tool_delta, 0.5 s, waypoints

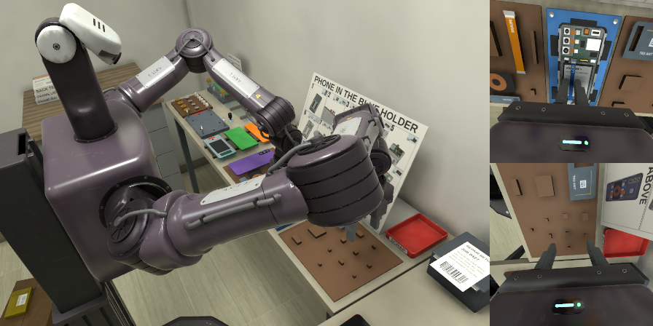R 203 635 574, 0 100 -1, 89 0 46, 61. L 48 690 763, 0 100 0, 46 0 -89, 12. Base. Camera 723, -7 58 81, 99 11 0

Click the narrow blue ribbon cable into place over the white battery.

R500500500 L499509496500500500501 B500500500
